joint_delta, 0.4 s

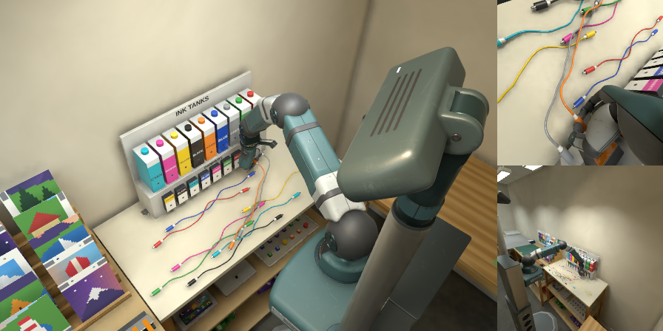R joints 24 65 77 29 -116, 601 -280 42, 13 -65 -75, 6 76 -65, 2, tips 18 33 107, 19 54 108, 6 46 62. Torso joints 788. Base. Camera -111 531 1197, 46 -50 -74, -73 -68 1

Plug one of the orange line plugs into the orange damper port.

R498506489508492498t500510495i503485489m500500500 B500500500
